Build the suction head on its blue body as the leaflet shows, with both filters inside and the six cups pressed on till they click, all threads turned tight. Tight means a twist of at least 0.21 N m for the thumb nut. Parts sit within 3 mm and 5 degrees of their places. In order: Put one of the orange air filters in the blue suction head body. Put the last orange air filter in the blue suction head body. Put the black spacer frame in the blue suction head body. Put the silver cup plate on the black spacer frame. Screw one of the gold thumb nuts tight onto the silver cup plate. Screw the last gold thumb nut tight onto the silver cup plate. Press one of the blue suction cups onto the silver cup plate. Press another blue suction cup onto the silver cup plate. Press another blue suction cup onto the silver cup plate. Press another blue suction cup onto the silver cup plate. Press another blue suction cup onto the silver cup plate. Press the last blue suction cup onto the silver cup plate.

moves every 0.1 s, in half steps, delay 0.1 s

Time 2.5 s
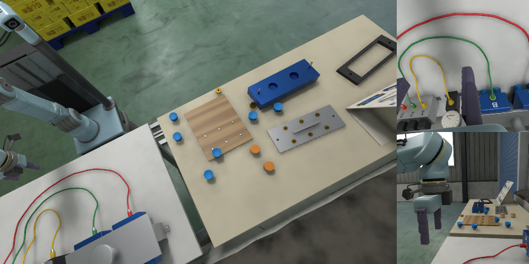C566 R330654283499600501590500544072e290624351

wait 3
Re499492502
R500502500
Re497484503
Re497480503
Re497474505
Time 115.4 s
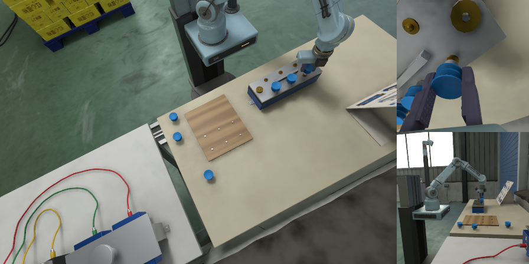C566 R596681386499600500600501492032e557584442

R502508499500500500490
R502510499500500500490
R500512500500500500490
R500516500
R500522500
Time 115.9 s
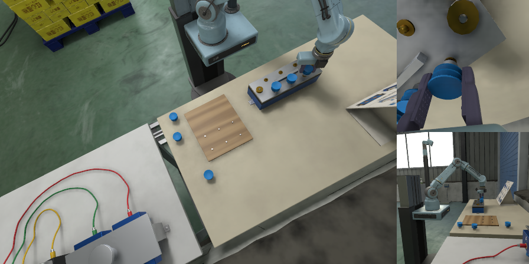C566 R596683386499600500600501492036e557585441

R500526500
R500524500
hold
R500506500
R500498500
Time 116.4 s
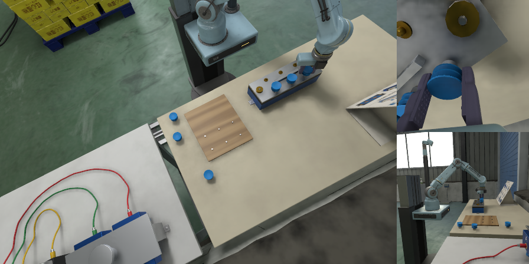C566 R596684386499600500600501492036e558585441

R500496500
hold
hold
R500496500500500500512
hold
hold
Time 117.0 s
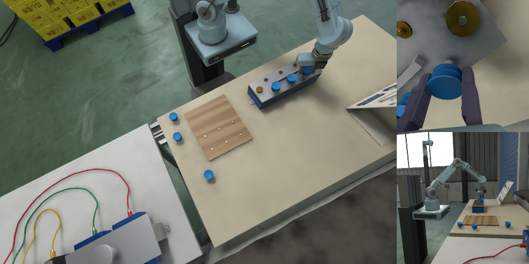C566 R596684386499600500600501492040e558585441

hold
R501498502
R502492501
R502480499
R499464498
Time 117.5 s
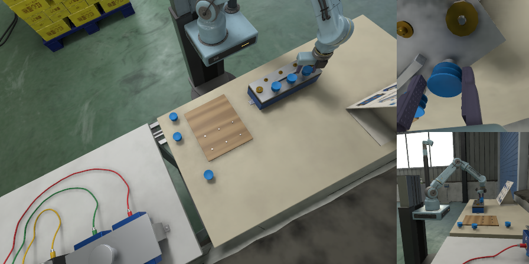C566 R596682386499600500600501492049e557584441

R480458495
R451464489
R417478480
R392492473
R375498472
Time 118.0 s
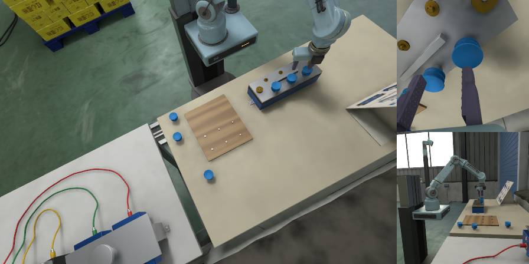C566 R583674383499600500600501492049e546576441

R370500469
R371500471
R373500470
R370500469
R372500469
